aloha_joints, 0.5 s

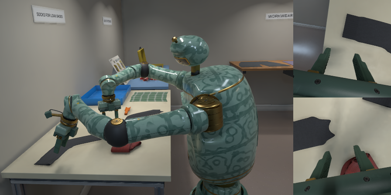R joints 120 29 -104 92 -107 99 -88, 560 -131 91, -1 0 -100, -89 -46 1, 52. L joints 100 24 -77 72 95 -97 72, 713 153 92, 40 -2 -91, -7 -100 -1, 51. Torso joints 190. Base. Camera 242 1065 566, 10 -96 -27, -100 -9 -4
[1.747, 0.424, -1.347, 1.259, 1.657, -1.700, 1.256, 0.47, 2.096, 0.504, -1.823, 1.602, -1.873, 1.730, -1.530, 0.47, 0.190, 0.000, 0.000, 0.000]

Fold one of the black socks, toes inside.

[1.748, 0.427, -1.347, 1.264, 1.658, -1.702, 1.259, 0.47, 2.097, 0.505, -1.823, 1.606, -1.874, 1.731, -1.528, 0.47, 0.190, 0.030, 0.000, -0.002]
